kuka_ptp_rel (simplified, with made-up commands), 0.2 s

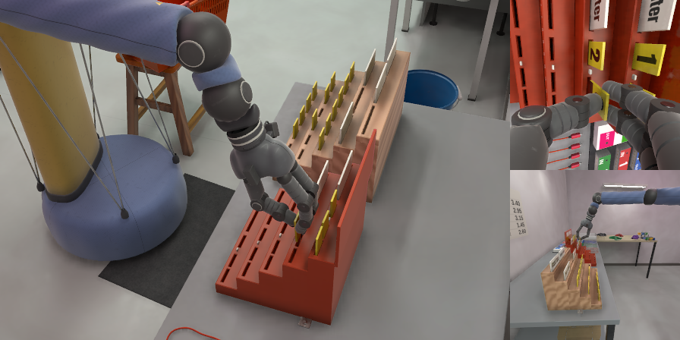R joints 109 71 -116 65 -63 7 97, 828 -878 199, 40 -7 -92, 90 -16 40, 0, tips 0 -3 173, 15 17 180, -15 17 180. Torso joints 731. Base. Camera 938 -1644 1054, -16 71 -69, 98 18 -4

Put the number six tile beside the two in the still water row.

PTP_REL {A1 -0.26, A2 -0.11, A3 0.03, A4 -0.16, A5 0.21, A6 0.07, A7 0.01}
